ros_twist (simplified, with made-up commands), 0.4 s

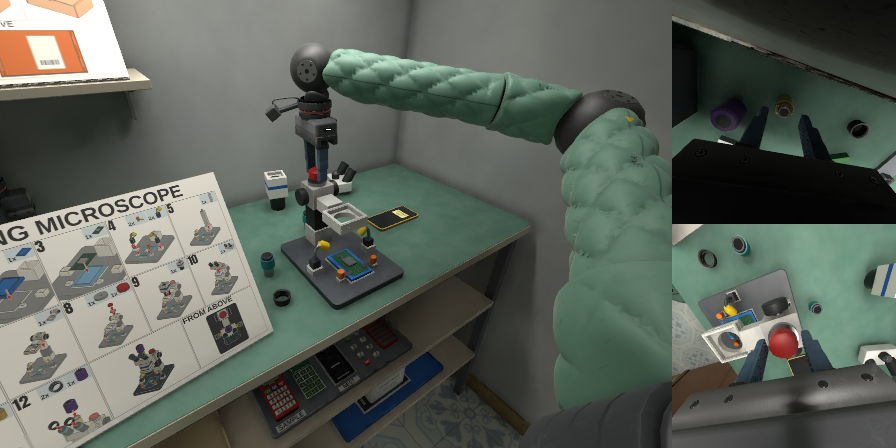R 722 -404 1020, 0 0 -100, 100 -10 0, 47. L 980 182 891, 0 0 -100, 9 -100 0, 43. Base. Camera 138 -54 1296, 70 -49 -52, -57 -82 0

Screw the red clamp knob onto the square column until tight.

right_twist: {linear: {x: 0.001, y: -0.001, z: 0.001}, angular: {x: 0.01, y: 0.00, z: 1.90}}
right_gripper: {position: 0.047}
left_twist: {linear: {x: 0.000, y: 0.000, z: 0.000}, angular: {x: 0.00, y: 0.00, z: 0.00}}
left_gripper: {position: 0.043}
cmd_vel: {linear: {x: 0.000, y: 0.000}, angular: {z: 0.000}}
